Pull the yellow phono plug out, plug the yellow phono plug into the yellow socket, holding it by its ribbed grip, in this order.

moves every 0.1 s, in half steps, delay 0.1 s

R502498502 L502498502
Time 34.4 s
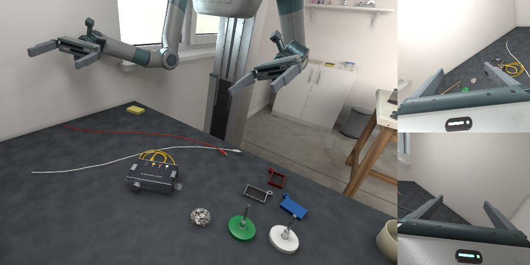C531 R394542414493507400402483505128e466557528 L540544384434529431441538572128e621538506

L500498502
L496492501498500502500
L485484501494502507500
L475474501492504510500
L467462501488506516500
L459450499487506522500
L455440498484504527500e494510482
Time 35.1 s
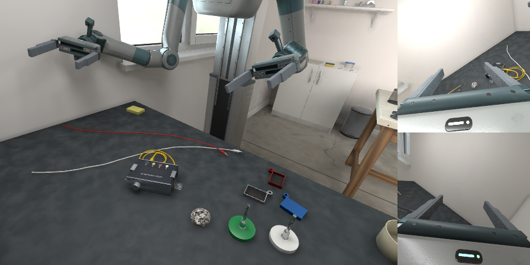C531 R394542414494507400402483505128e466557528 L535539383431521431440538571128e621539504

L451430499481504531500e490514479
L451422497480502534500
L456416496479500538500
L462414494481496541500e495514466
L474418490482492543500e495514466
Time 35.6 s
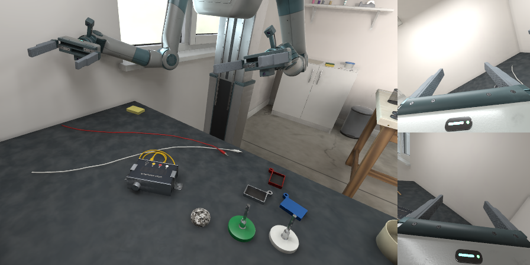C531 R394542414494507400402483505128e466557528 L525524382428495431433532567128e620542498

L485422486486486544500e492516463
L495434478492482543500e495514458
L504450474497478542500e496514454
L513470468503474540500e494514452
L518494465511470535500e494514452
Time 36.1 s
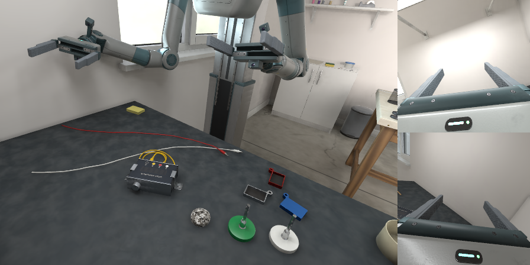C531 R394542414494507400402483505128e466557528 L523511378442470424419514557128e618545491

L523518462520466529500e490516453
L523548462528464521500e488514454
L520574466536464514500e488514454
L514602474542466505500e485514456
L502640482552468497500e476518460
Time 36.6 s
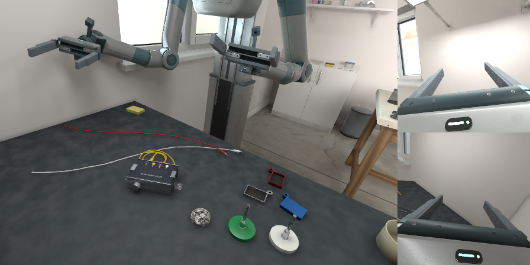C531 R394542414493507400402483505128e467557528 L527518370468475409407490535128e616548481

L477698495564472488500e447528472
L444736512569476483500e413538487
R500498502 L411742529566484482500e383544500
L390720543559490483500e372540506
L379692557553496485500e369534507
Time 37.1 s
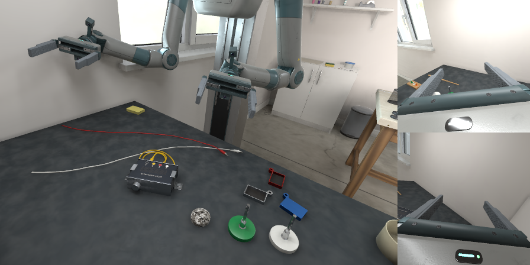C531 R394542414493507400402483505128e466557528 L518560370485518403401488513128e598555479

L374666566548500486500e374526506
L377644573544502487500e380518506
L380622576540504488500e388512506
L389600575536506488500e399506504
L399582574531508489500e411502503
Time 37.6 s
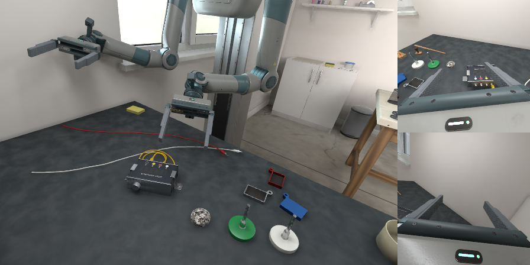C531 R394542414493507400402483505128e467557528 L492593384489549413401495509128e573559480

L411564568527508490500e424500501
L425550559522508493500e436498502
L440538550518508494500e449498501
L455524537513506497500e461498499
L472516526509504498500
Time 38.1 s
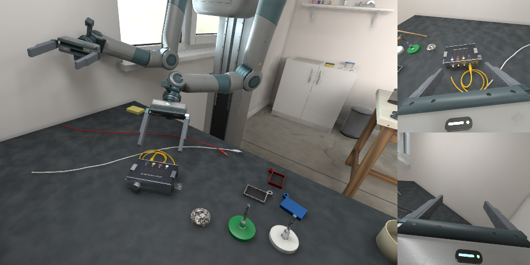C531 R394542414493507400402483505128e467557529 L475605396489563423401500514128e560559481

L487506513506502499500
hold
hold
hold
hold
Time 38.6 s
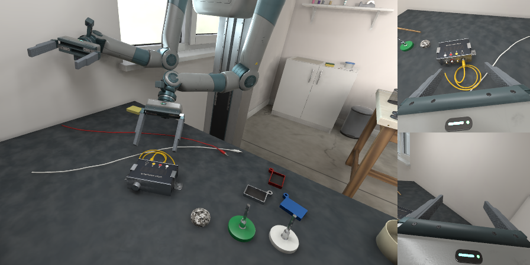C531 R394542414494507400402483505128e467557529 L472607398488566426401500515128e559559481

hold
hold
hold
L504496501
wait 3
L499504494500500500460
L499512485500500500460
L498522471500500500460
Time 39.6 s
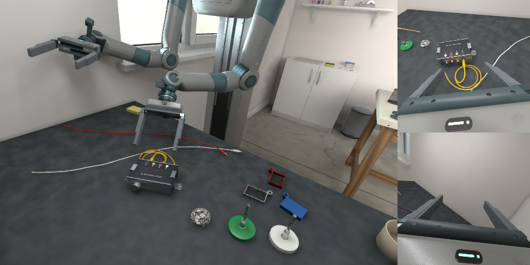C531 R394542414494507400402483505128e466557529 L472607398488566426401500515114e559559480

L498528463500502500460
L497530460500502500460
L496526464500502500469
L497518475
L499512485
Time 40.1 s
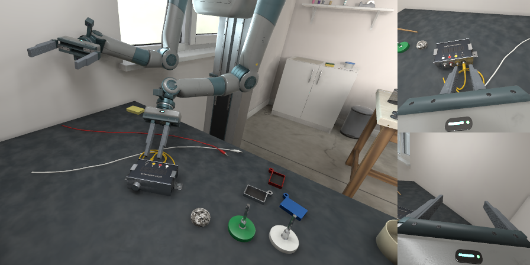C531 R394542414494507400402483505128e467557529 L472613391488566426401500516028e557559475

hold
hold
L502498498
L502498498500500500472
hold
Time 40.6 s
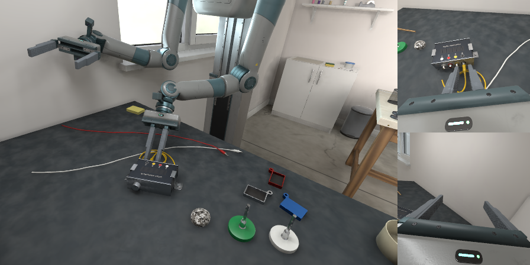C531 R394542414494507400402483505128e467557529 L471614389488566426401500516023e557559474

hold
hold
L504498501
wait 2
L503498505
L504498509
L504498517
L506498526
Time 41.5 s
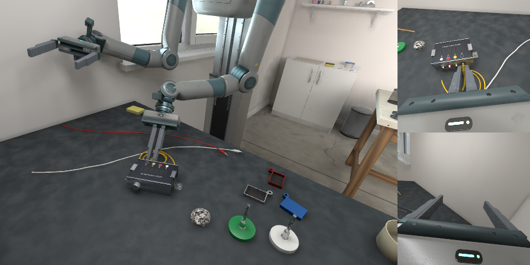C531 R394542414494507400402483505128e467557529 L471614389488566426401500516010e557559474

L508498537
L510498545e510500521
R503496505 L510498545
L506498528
L502500511
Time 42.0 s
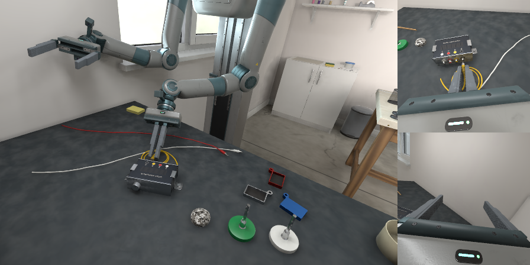C531 R394542415493507400402483505128e467557529 L472614396488566426401500516010e559559478

hold
L502500500
R503498503
R503496503
hold
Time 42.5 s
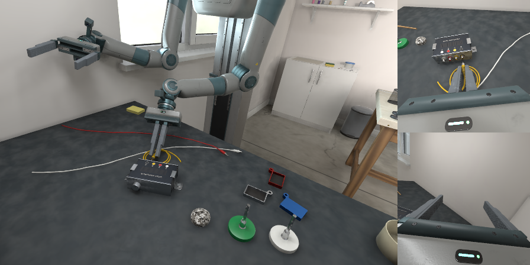C531 R394542414494507400402483505128e467557529 L472614396488566426401500516010e559559478

hold
L506498499
L513498497
L524498493
L531498489
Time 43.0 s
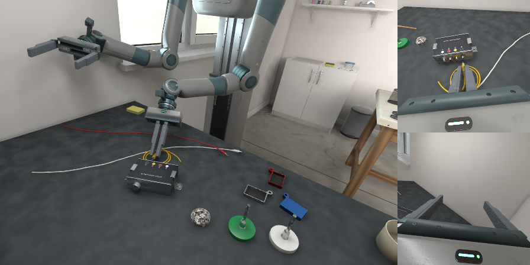C531 R394542414494507400402483505128e466557528 L473614396488566426401500516010e560559478

L528500484
L517498479
L507498479
L500498482
L500498484
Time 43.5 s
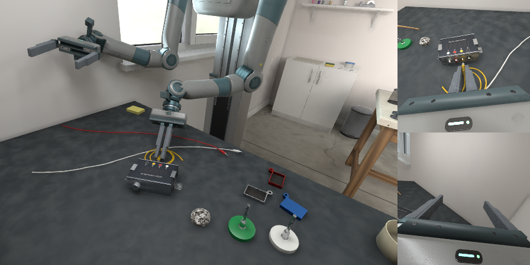C531 R394542414494507400402483505128e466557528 L477614393488566426401500516010e562559477

L499498485
hold
hold
hold
hold
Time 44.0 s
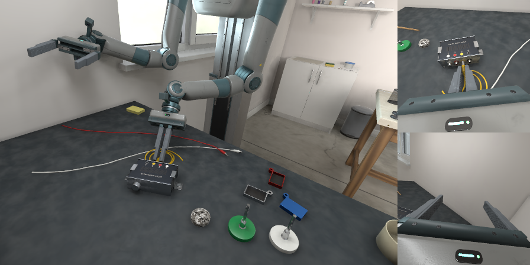C531 R394542414494507400402483505128e466557529 L477614390488566426401500516010e562560475

L499498494
L499498487
L498498481
L499498477
L498498473
L496498470498500502500
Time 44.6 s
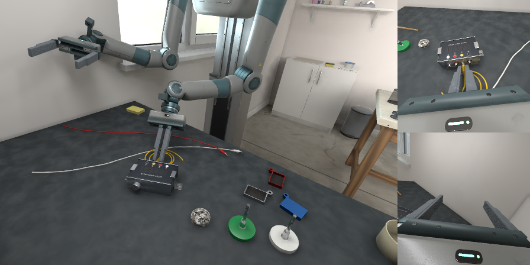C531 R394542415494507400402483505128e466557528 L476614389488567427401500516010e561560474

hold
R502500498
L500498484
L500498492e504500491
L502498498
L503498503
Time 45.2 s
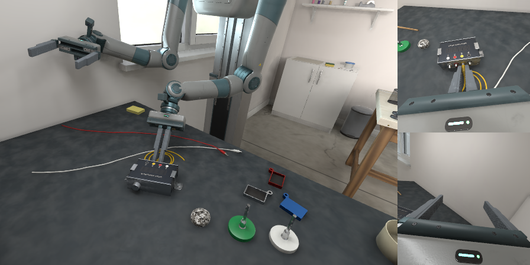C531 R394542415494507400402484505128e466557528 L476614388488567427401500516010e561560473

L503498505
R503496503
hold
hold
L503498503
R502498500
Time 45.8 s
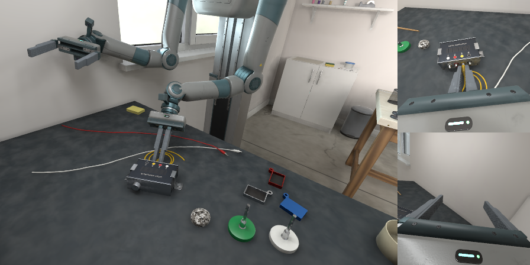C531 R394542414493507400402483505128e467557529 L476614388488566426401500516010e562560473

L503498505500500500517
hold
hold
hold
R502498500 L502494502
L501488504
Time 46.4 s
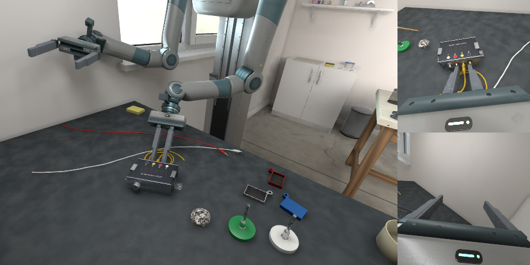C531 R394542414494507400402483505128e467557529 L477614389488566426401500516027e562560474

L503472513500500500504
L505454524
L508432537500500500527
L510416547e510498537
L509410549498500500515e508496537
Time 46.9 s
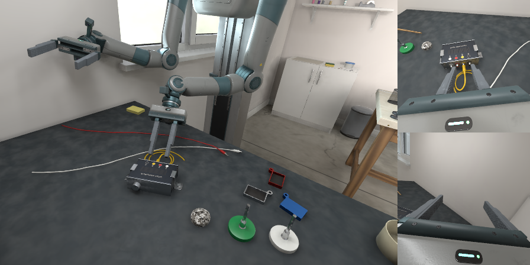C531 R394542414494507400402483505128e467557529 L477606393488566426401500516055e564559479

L508414545e505496534
L508432537e500496529
L506450526
L504470517
L504484509
